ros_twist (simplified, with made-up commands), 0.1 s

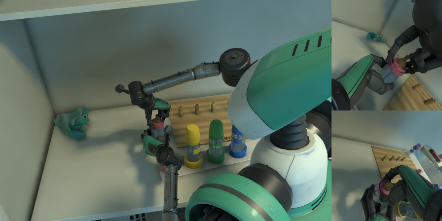R 596 -166 123, 2 0 -100, 7 -100 0, 46, tips 14 13 124, 24 73 125, 7 75 126, -10 41 57, -22 42 51. L 591 -163 67, 40 -86 -33, -91 -42 1, 45, tips 16 -17 124, 25 -76 125, 8 -77 125, -10 -43 56, -22 -42 51. Base. Camera -126 545 883, 56 -60 -57, -76 -65 -6

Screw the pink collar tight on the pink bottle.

right_twist: {linear: {x: 0.005, y: 0.002, z: 0.001}, angular: {x: -0.04, y: 0.04, z: -0.08}}
right_gripper: {position: 0.031}
right_thumb: {thumb_x: 0.000, thumb_y: 0.000, thumb_z: 0.000}
right_index: {index_x: 0.000, index_y: 0.000, index_z: 0.000}
right_middle: {middle_x: 0.000, middle_y: 0.000, middle_z: 0.000}
right_ring: {ring_x: 0.000, ring_y: 0.000, ring_z: 0.000}
right_little: {little_x: 0.000, little_y: 0.000, little_z: 0.000}
left_twist: {linear: {x: 0.000, y: 0.000, z: 0.000}, angular: {x: 0.00, y: 0.00, z: 0.00}}
left_gripper: {position: 0.030}
left_thumb: {thumb_x: 0.000, thumb_y: 0.000, thumb_z: 0.000}
left_index: {index_x: 0.000, index_y: 0.000, index_z: 0.000}
left_middle: {middle_x: 0.000, middle_y: 0.000, middle_z: 0.000}
left_ring: {ring_x: 0.000, ring_y: 0.000, ring_z: 0.000}
left_little: {little_x: 0.000, little_y: 0.000, little_z: 0.000}
cmd_vel: {linear: {x: 0.000, y: 0.000}, angular: {z: 0.00}}
